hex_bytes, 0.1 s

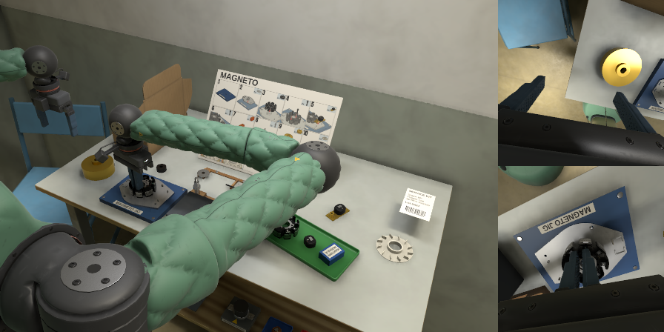R -306 759 935, 0 100 0, -80 0 61, 7. L -564 668 1090, 0 100 0, 90 0 -43, 110. Base. Camera 818, 1 59 81, 100 -2 0

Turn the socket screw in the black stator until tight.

7F67FF8007FC803808D8E800800800800800800000800800800
